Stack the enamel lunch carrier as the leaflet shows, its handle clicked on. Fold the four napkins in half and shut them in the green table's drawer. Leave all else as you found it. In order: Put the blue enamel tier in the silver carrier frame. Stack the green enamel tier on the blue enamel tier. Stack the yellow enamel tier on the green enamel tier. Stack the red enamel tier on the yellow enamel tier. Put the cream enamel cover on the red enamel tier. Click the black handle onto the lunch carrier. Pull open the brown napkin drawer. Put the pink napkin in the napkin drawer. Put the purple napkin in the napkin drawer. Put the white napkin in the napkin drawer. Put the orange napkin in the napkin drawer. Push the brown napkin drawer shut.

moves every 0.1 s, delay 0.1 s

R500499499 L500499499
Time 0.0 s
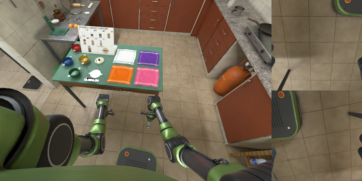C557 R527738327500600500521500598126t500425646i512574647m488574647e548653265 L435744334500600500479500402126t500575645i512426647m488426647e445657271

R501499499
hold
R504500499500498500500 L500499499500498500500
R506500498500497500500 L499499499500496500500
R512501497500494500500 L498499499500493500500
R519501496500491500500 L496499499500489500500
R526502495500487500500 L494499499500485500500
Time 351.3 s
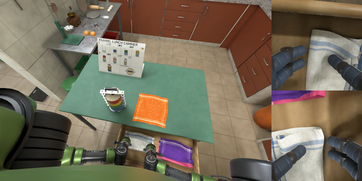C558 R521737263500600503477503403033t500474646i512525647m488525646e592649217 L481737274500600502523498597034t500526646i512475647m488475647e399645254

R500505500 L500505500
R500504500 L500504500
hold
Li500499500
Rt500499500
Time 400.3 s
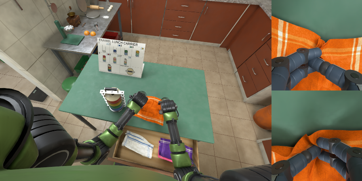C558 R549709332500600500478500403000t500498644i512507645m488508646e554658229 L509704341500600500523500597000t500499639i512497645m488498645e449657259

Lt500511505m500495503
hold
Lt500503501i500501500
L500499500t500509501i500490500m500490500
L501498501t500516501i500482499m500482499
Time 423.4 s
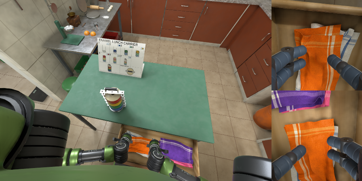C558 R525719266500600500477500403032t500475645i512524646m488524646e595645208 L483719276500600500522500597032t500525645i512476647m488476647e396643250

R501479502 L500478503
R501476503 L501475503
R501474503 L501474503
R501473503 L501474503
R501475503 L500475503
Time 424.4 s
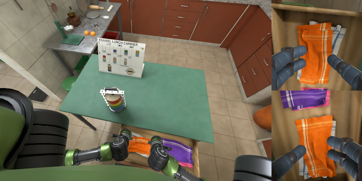C558 R526703268500600500477500403032t500475645i512524646m488524646e595644205 L483703278500600500522500597032t500525645i512476647m488476647e394642246

R500499500
hold
hold
B497500500
B489500500
B477500500
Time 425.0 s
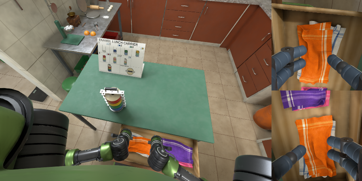C558 R526703267500600500477500403032t500475645i512524646m488524646e594644203 L483703277500600500522500597032t500525645i512476647m488476647e394642245

B464500500
B453501500
B443501501
L499499497 B437501501
B433500500
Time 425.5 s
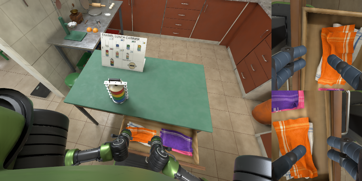C558 R522701264500600500478500402032t500475645i512524646m488524646e592643201 L480701273500600500522500598032t500525645i512476647m488476647e391640241

B431501500
B431501500
B434501501
B440500500
B448500500
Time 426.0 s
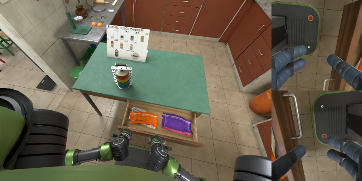C558 R525697268500600501480501402032t500475645i512524646m488524646e596639206 L483697277500600501520499598032t500525645i512476647m488476647e395637244

B457501500
B468501501
R500501503499500500500 B481500500
hold
hold
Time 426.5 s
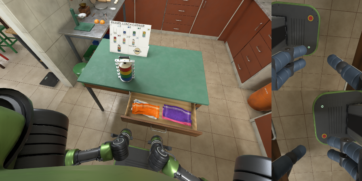C558 R528702272500600500480500402032t500475645i512524646m488524646e598644211 L485702281500600501520499598032t500525645i512476647m488476647e397641248

hold
hold
R500499498
hold
hold
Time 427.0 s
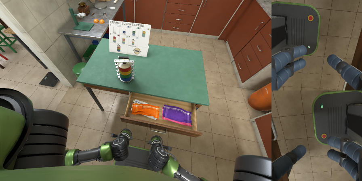C558 R529699268500600500480500402032t500475645i512524646m488524646e599641206 L486699277500600500520500598032t500525645i512476647m488476647e399639244

hold
hold
hold
Rt500506501i500499502m500499502
Rt500523502i500494505m500495505
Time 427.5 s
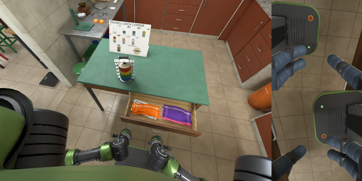C558 R529699269500600500480500402031t500475646i512524646m488524647e599641207 L487699278500600500520500598032t500525645i512476647m488476647e399639244

Rt500544497i500490508m500491508
Rt500557485i500491508m500492508
Rt500545482i500489504m500489504
Rt500527485i500492501m500492501
Rt500520486i500491499m500491499
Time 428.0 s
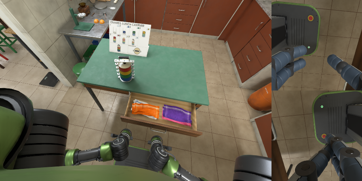C558 R529699269500600500480500402000t500521643i512523657m488523657e599641207 L487699278500600500520500598032t500525645i512476647m488476647e399639245

Rt500515490i500474494m500475494
Rt500504496i500433455m500432455
Rt500488502i500432395m500432394
Rt500481502i500473371m500473370
Rt500487499i500512385m500509384
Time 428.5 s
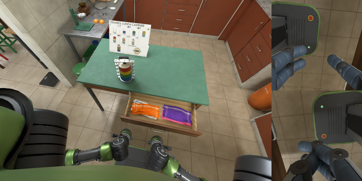C558 R529699269500600500480500402000t500502649i512461601m488460601e599641207 L487699278500600500520500598032t500525645i512476647m488476647e399639245

Rt500494499m500532421
Rt500499498i500532453m500532452
Ri500530456m500530455
Rt500499498i500530457
Rt500496499m500530458
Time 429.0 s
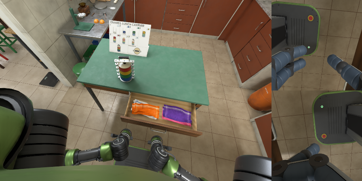C558 R529699269500600500480500402000t500496647i512466566m488466566e599641207 L487699278500600500520500598032t500525645i512476647m488476647e399639245

Rt500494500i500531459
R502501501501502500500t500492500m500530460
R504502502502503500500t500498498i500532461m500531461
R508503503504507501500i500532462m500531463
R511505505506510501500m500531463
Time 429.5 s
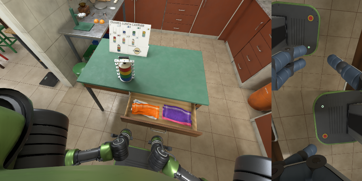C558 R531700270500600502476502403000t500493644i512465563m488465563e600641207 L487699278500600500520500598032t500525645i512476647m488476647e399639245

R514507507509513502500i500532463
R517509508510516502500
R519509509511518502500t500498499i500531463
R520509509512519502500m500530463
R520510510512519501500
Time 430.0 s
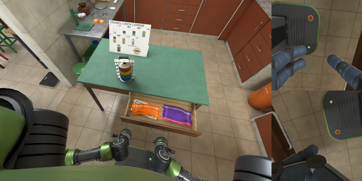C558 R537703274499599516455513412000t500494643i512465562m488465562e603638205 L487699278500600500520500598032t500525645i512476647m488476647e399639245

R520510510512519501500i500531463m500530463
R520510510512519502500i500531463m500530463
R520510510512519502500
R520510510512519502500t500499501i500530463m500530463
R520511510512519502500m500529462
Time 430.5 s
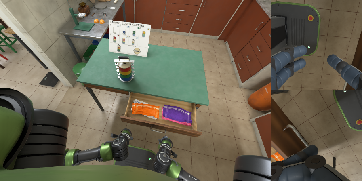C558 R546708278502595532433525431000t500493643i512465562m488465562e604638204 L487699278500600500520500598032t500525645i512476647m488476647e399639245

R519511509513518502500i500530462
R519511509513518503500
R519512507514517504500
R519512506514516506500
R519513504515514507500
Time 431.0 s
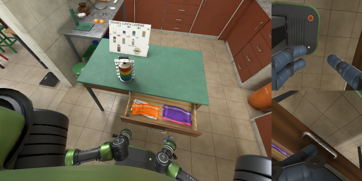C558 R554712282508587548416532456000t500492643i512465562m488465561e602638204 L487699278500600500520500598032t500525645i512476647m488476647e399639245

R518514503516513508500
R517515502516512509500i500529462m500528462
R517515502517511509500
R517515502517511509500
R517515502517512509500t500500501
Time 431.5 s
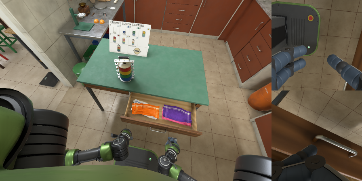C558 R561718284507575566407528478000t500492643i512465562m488465561e604638204 L487699278500600500520500598032t500525645i512476647m488476647e399639245

R516515503517512510500m500528461
R516515503517512510500
R516515502517512509500
R517515502517512509500i500529461
R516515502517511509500m500528462
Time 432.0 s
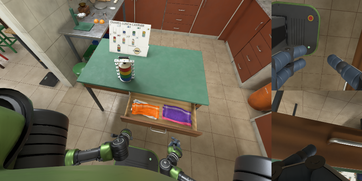C558 R568724285511558581402518501000t500491645i512465561m488465561e601640207 L487699278500600500520500598032t500525645i512476647m488476647e399639245

R516515503516511509500t500501499m500529462
R515514502515510509500
R513513502513510508500
R511510501511508506500t500501500
R507508502508506505500
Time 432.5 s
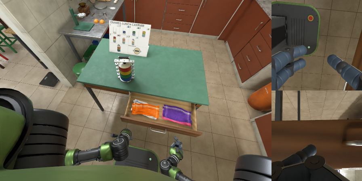C558 R574730287517541589402504517000t500491644i512465561m488465561e595643207 L487699278500600500520500598032t500525645i512476647m488476647e399639245

R505505501505504503500
Rm500528462
hold
hold
R500500501
R500500503
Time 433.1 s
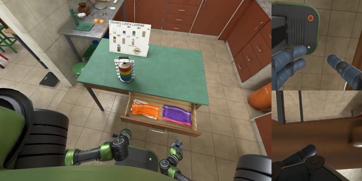C558 R576731287519538591402500521000t500490644i512465561m488465561e592644207 L487699278500600500520500598032t500525645i512476647m488476647e399639245

R500500506t500501500
R500500509i500528461m500528461
R500499511
R501499513
R501499514m500528462
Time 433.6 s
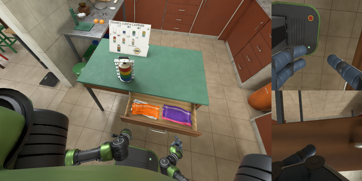C558 R576731290519538591402500521000t500490645i512465561m488465561e586645202 L487699278500600500520500598032t500525645i512476647m488476647e399639245

R501500514
R501500512t500501499m500529462
R501500510
R502500508
R502500507
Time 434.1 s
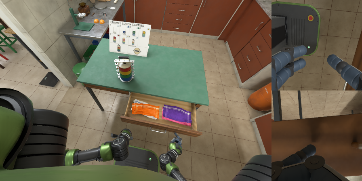C558 R576731295519538591402500521000t500490644i512465561m488465561e578646199 L487699278500600500520500598032t500525645i512476647m488476647e399639245

R502500507m500528462
R501500507
R501500508
R501499510t500501502
R501499513t500501502
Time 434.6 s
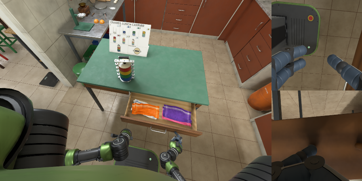C558 R577731297520538590402500521000t500492643i512465561m488465561e575646198 L487699278500600501520500598032t500525645i512476647m488476647e399639245

R501499516t500501503
R501500518t500502502i500529462m500529462
R502500518m500529463
R502500518t500503501
R502500519t500505500i500530463m500529463
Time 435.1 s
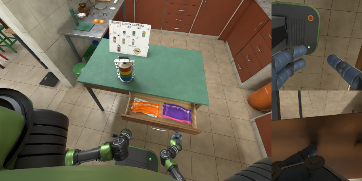C558 R578731302520538590402500521000t500492645i512465561m488466560e570648200 L487699278500600501520500598032t500525645i512476647m488476647e399639245

R502500520t500507500m500529464
R502500520t500509498
R502500519t500509498i500530464m500529464
R501500517
R500500515m500529465
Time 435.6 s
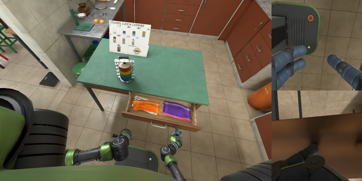C558 R580731307520538590402500521000t500494645i512467560m488466560e566649202 L487699278500600501520500598032t500525645i512476647m488476647e399639245

R500500512
Ri500530465m500529465
hold
Rm500529465
hold
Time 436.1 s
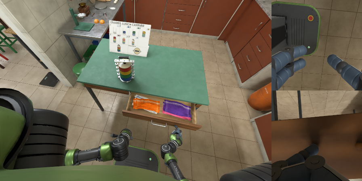C558 R580731309520538590402500521000t500495645i512467560m488467560e565649203 L487699278500600501520500598032t500525645i512476647m488476647e399639245

Rm500530466
Ri500530466
Rm500531464
Rm500532465
R498499508
R499499510i500531466
R500499513
R501499517
R502499521
R502499525
R503499527
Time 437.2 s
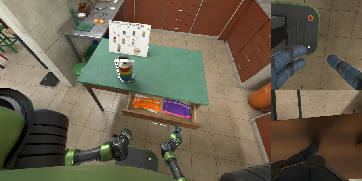C558 R581731313520538590402500521000t500495645i512467560m488467560e563650206 L487699278500600501520500598032t500525645i512476647m488476647e399639245

R503499528
R504499529
R504499529
R504499529
R504499528
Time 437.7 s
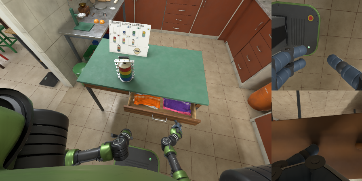C558 R583731322520538590402500521000t500495645i512467560m488467560e560652213 L487699278500600501520500598032t500525645i512476647m488476647e399639245

R504499528
R504499529t500507498
R504499529
R503499529t500507498
R503499528
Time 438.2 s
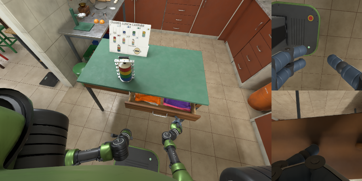C558 R585731331520538590402500521000t500495645i512467560m488467560e559654220 L487699278500600501520500598032t500525645i512476647m488476647e399639245

R503499528t500507498
R504499529
R504499529
R504499529
R504499528
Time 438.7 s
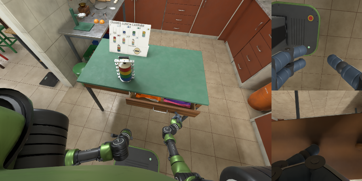C558 R586731340520538590402500521000t500496644i512467560m488467560e558654229 L487699278500600500520500598032t500525645i512476647m488476647e399639245

R504499528
R503499527t500507498
R503499525
R502499523
R502499521
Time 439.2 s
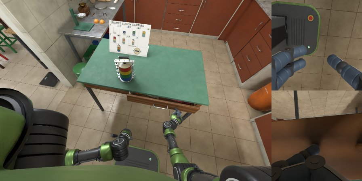C558 R588731349520538590402500521000t500496644i512467560m488467560e558654237 L487699278500600500520500598032t500525645i512476647m488476647e399639245

R502499520
R502498519
R502498518
R501498518
R501499517i500531467
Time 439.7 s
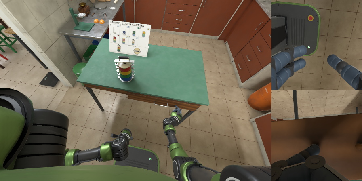C558 R589731354520538590402500521000t500496644i512467560m488467560e559654243 L487699278500600500520500598032t500525645i512476647m488476647e399639245

R501499517m500532466
R501498516
R501498514
R500498512
R500499510
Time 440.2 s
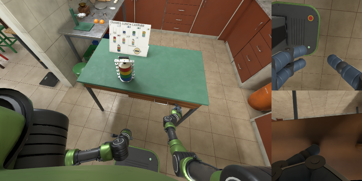C558 R590731358520538590402500521000t500496644i512467560m488467560e559653247 L487699278500600500520500598032t500525645i512476647m488476647e399639245

hold
hold
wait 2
R499498506
R499498508
R499498509
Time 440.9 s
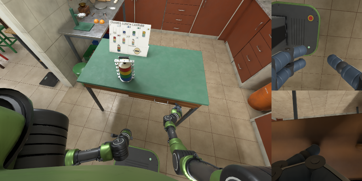C558 R590731359520538590402500521000t500496644i512467560m488467560e559653248 L487699278500600500520500598032t500525645i512476647m488476647e399639245

R500498511
R500498511
R500498512
R500498512
R500498512
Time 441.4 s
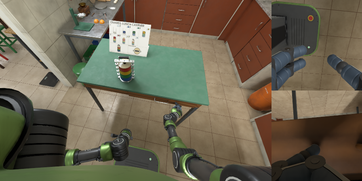C558 R591731362520538590402500521000t500496644i512467560m488467560e559652251 L487699278500600500520500598032t500525645i512476647m488476647e399639245

R500498512
R500498511
R500498511
hold
R499499508
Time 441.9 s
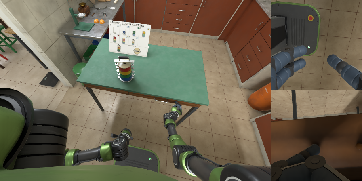C558 R591731364520538590402500521000t500497644i512467560m488467560e559652253 L487699278500600500520500598032t500525645i512476647m488476647e399639245

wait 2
Rt500501501
hold
Rt500506499
hold
Lt500502500i500497500m500498500
hold
Rt500505500 Lt500502500i500498500
Rt500501501
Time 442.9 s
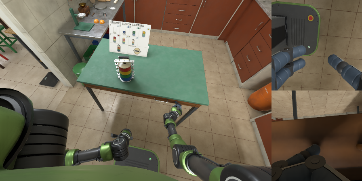C558 R591731364520538590402500521000t500497644i512467560m488467559e559652254 L487699278500600500520500598036t500527646i512474647m488474647e399639245

R498498507t500506499 Lt500503500i500497500m500497500
R498498505t500505500
R498498503t500505499i500531467 Lt500505500i500495500m500495500
R497498499t500506498
R497499494 Lt500505500i500495500m500494500
R496499488t500507498 Lt500504500
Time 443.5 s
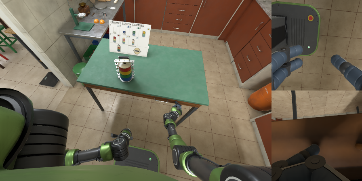C558 R591731363520538590402500521000t500496644i512467560m488467559e559652252 L487699278500600500520500598046t500532646i512469647m488469647e399639245

R495499481t500502499 Lt500505500i500495500m500494500
R494497476t500498499 Lt500504500
R494497471t500497498 Lt500505500i500494500m500495500
R494497468t500497499 Lt500504500
R493496465 Lt500506500i500494500m500495500
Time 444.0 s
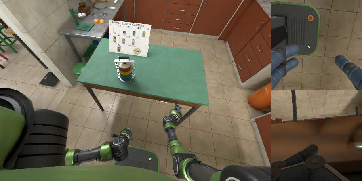C558 R589730354519538590402500521000t500493643i512467559m488467559e558654240 L487699278500600500520500598059t500539646i512463647m488462647e399639244

R492495464t500498500i500531467 Lt500504500
R492495462 Lt500505500i500495500m500494500
R492495462
R492495462i500531466 Lt500505500i500495500m500494500
R492495462m500532466 Lt500504500
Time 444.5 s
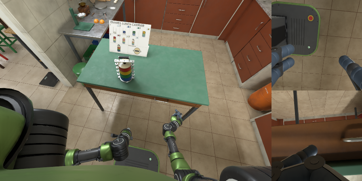C558 R586729340519538590402500521000t500492643i512467559m488467558e558654223 L487699278500600500520500598072t500545646i512456647m488456647e399639244

R492495463i500530466 Lt500506500i500494500m500495500
R492495463 Lt500504500
R492495463t500499501i500530465 Lt500505500i500494500m500495500
R492496462m500532465
R493496464t500499501m500531465 Lt500505500i500495500m500494500
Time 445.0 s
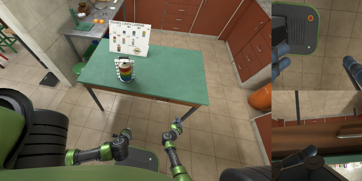C558 R582727324519538590402500521000t500491643i512467559m488467558e560651209 L487699278500600500520500598086t500552646i512449647m488449647e399639244

R494496467 Lt500504500
R495496474t500499500i500530464 Lt500506500i500495500m500494500
R496497481
R498499488i500529464
hold
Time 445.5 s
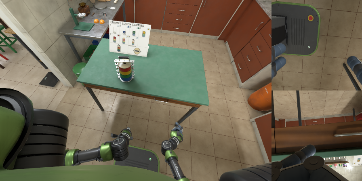C558 R580725313519538591402500521000t500489644i512467559m488467558e564649201 L487699278500600500520500598099t500559646i512443647m488442647e399639245

R500500497t500500501m500531464
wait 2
Ri500529463
Rt500501501m500530463
hold
Rt500502501i500523467m500525467
Rt500493503i500512481m500513481
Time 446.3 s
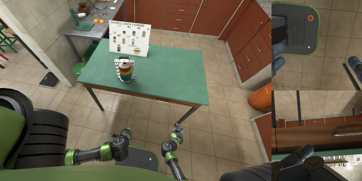C558 R580725312519538591402500521000t500486646i512467559m488467558e564648200 L487699278500600500520500598100t500559646i512443647m488442647e399639245

Rt500470505i500494521m500494520
Rt500450501i500516568m500514568
Rt500441495i500572592m500569593
Rt500453491i500614582m500610585
Rm500614579
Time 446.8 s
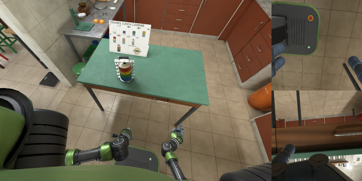C558 R580725312519538591402500521000t500445653i512456571m488456571e564648200 L487699278500600500520500598100t500559646i512443647m488442647e399639245

Rt500473489
Ri500618577m500614578
Rt500478489
Ri500618577
Rm500615579
Rt500477489i500619578m500615580
hold
